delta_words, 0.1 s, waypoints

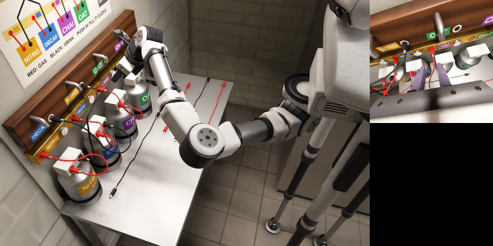R -258 582 786, -63 75 22, 34 1 94, 28. Base. Camera 987, -3 73 69, 100 4 0

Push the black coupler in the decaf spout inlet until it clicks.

R right 8 up 36 near 62 tipaway 0 B500500500
